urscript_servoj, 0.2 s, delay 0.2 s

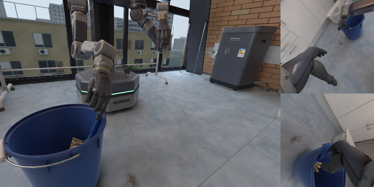R joints 11 36 -20 57 -17 -60 16, 640 -292 281, -6 -33 -94, 99 -17 0, 24, tips 15 19 125, 15 74 126, 6 43 73, -10 41 63, -21 39 58. L joints 43 49 -55 117 49 -97 10, 449 128 507, 0 0 -100, -83 55 0, 96, tips 15 12 123, 21 -106 124, 4 -106 125, -13 -107 122, -28 -104 102. Torso joints 88. Camera 1068 -410 529, -76 53 -37, 55 83 6
servoj([0.1970, 0.6344, -0.3460, 0.9908, -0.2989, -1.0540, 0.2775]) # right
rq_move(190) # right
set_thumb([0.015, 0.019, 0.125]) # right
set_index([0.015, 0.074, 0.126]) # right
set_middle([0.006, 0.043, 0.073]) # right
set_ring([-0.010, 0.041, 0.063]) # right
set_little([-0.021, 0.039, 0.058]) # right
servoj([0.7444, 0.8493, -0.9547, 2.0364, 0.8545, -1.6907, 0.1739]) # left
rq_move(0) # left
set_thumb([0.015, 0.012, 0.123]) # left
set_index([0.021, -0.106, 0.124]) # left
set_middle([0.004, -0.106, 0.125]) # left
set_ring([-0.013, -0.107, 0.122]) # left
set_little([-0.028, -0.104, 0.102]) # left
set_torso([0.088])

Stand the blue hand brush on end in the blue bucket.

servoj([0.1969, 0.6448, -0.3304, 1.2311, -0.2672, -1.2920, 0.1857]) # right
rq_move(165) # right
set_thumb([0.015, 0.013, 0.125]) # right
set_index([0.015, 0.080, 0.126]) # right
set_middle([0.006, 0.044, 0.074]) # right
set_ring([-0.010, 0.041, 0.066]) # right
set_little([-0.021, 0.039, 0.060]) # right
